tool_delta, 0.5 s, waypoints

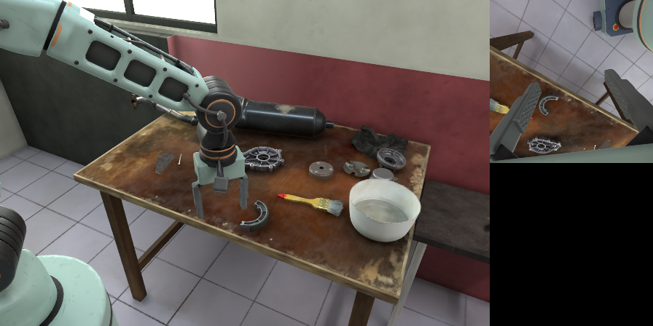R -54 501 562, 0 100 0, -95 0 -30, 80. Camera 787, -1 57 82, 100 1 0

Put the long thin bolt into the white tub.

R500499565500500500500
